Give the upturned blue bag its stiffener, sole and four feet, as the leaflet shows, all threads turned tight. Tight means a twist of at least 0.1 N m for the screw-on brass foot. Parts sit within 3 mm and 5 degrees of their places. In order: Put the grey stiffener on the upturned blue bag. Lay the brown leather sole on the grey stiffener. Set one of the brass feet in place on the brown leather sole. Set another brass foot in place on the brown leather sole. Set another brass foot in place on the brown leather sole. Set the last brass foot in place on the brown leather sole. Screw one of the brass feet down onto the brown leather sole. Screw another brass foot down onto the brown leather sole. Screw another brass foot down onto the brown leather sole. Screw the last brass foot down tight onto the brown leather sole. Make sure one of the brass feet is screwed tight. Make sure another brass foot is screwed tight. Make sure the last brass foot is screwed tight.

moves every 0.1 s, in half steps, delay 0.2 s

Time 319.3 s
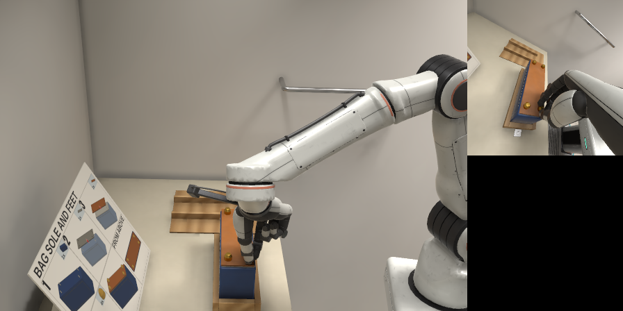C526 R513678493499600500541500591000t518557675i534582678m508573674r486558585l470558577e601575489

R501504507t500501499i500500499m500500499l500499502
R502502505501468498500t500500499i500501499m500501499r500499502
R501500503501416498500t501500499i500502500m500503500
R503498502500390500500t501499500i500503500m500504501l501500500
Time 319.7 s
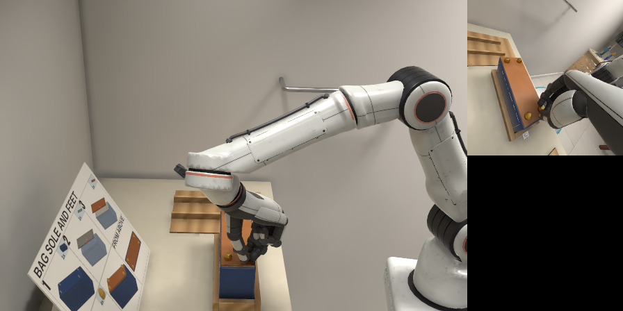C526 R513678493500600500575500566001t517555675i534582677m508572674r486558585l469558577e587581489

R503496502502382501500t500497500i500504500m500506501
R502496501502388501500m500506501
R503498499501392503500t502497501i499502501m501508504r500500503l500499503
R503496502501396503500t503497501i499497501m501503504r500500508l500498507
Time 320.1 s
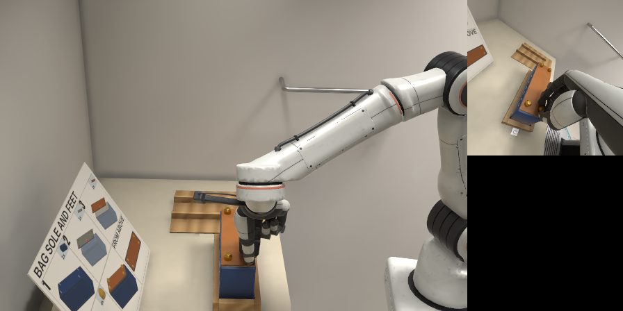C526 R513678493501600500502500600008t518552675i534586677m508577674r486557586l470557577e604573490

R503496504501402503500
R503498504499416502500i500495500m500503501
R502502501498454503500i500494500
R500504500498500503500t501505499i500496499m500497499r500500499
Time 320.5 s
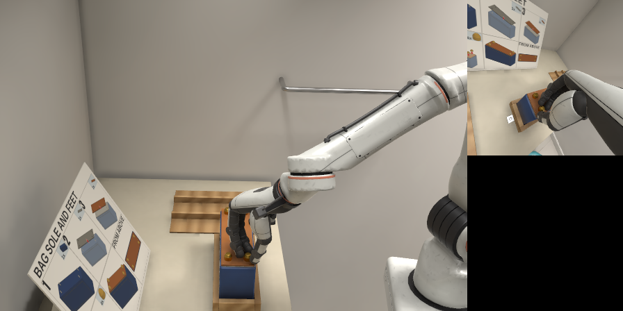C526 R514678494501600501437500578012t521549676i533585678m509581678r486557593l469555583e627569498

R498504499499550502500t502515496i499492497m500490497r500500496l501501497
R497504501497586501500t503524492i498489495m499485495l501501496
R496502500497604501500t503523491i497489495m499488494r500500496
R496502500498610499500i497489496m499489495r500500496l501501496
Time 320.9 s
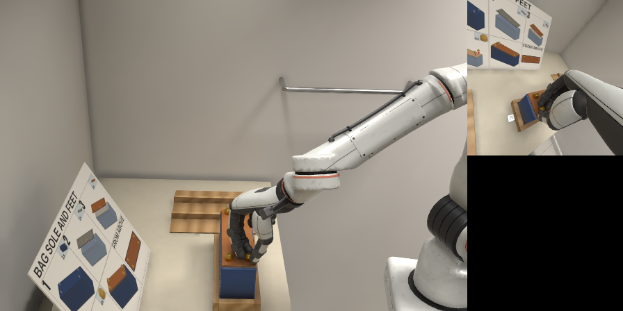C526 R514679494500600500438500579006t521553675i534581678m509580677r486557591l470556583e630569498

R497504501499614497500t503522492r500500496
R496504503498618499500r500501496l501501497
R498506503498622499500r499501496l500501497
R498506503498620499500
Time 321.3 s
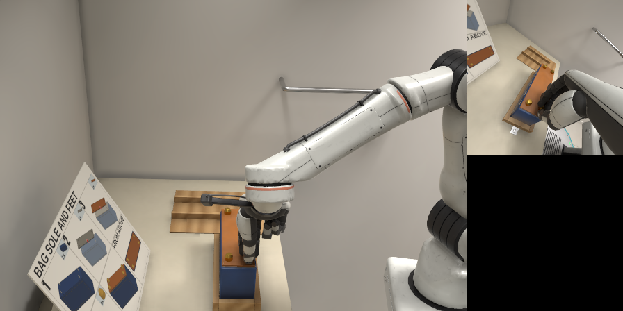C526 R513678493499600500515500599003t521555675i533580677m508578677r486557587l470557578e608572491

R498506503499588497500t502521492r499501496l500501497
R499506502499542497500
R501506503l500501497
Rr500502498
